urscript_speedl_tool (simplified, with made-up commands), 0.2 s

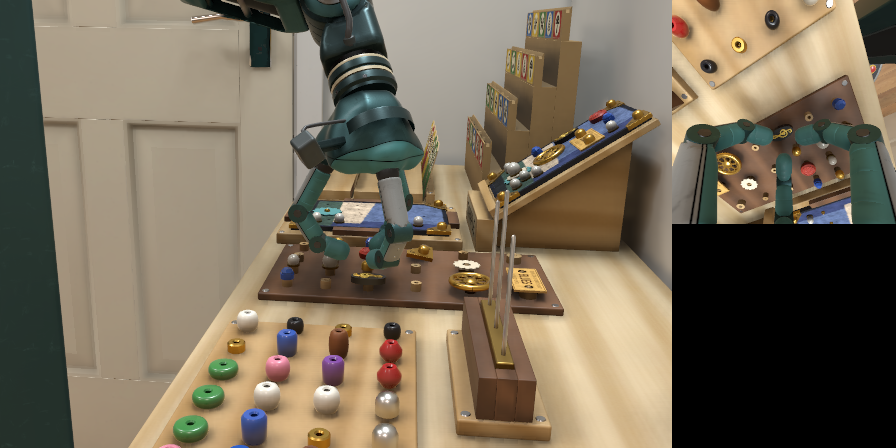R 31 219 650, 0 100 0, -41 -1 91, 29, tips 0 -23 136, 19 11 136, -20 11 136. Base. Camera 248, 0 27 96, 100 -2 0

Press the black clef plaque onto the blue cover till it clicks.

speedl(in_tool([0.001, 0.001, 0.045, 0.00, 0.00, -0.05]), a=5)
rq_move(205)
set_thumb([0.000, 0.000, 0.000])
set_index([0.000, 0.000, 0.000])
set_middle([0.000, 0.000, 0.000])
set_base([0.000, 0.000, 0.00])
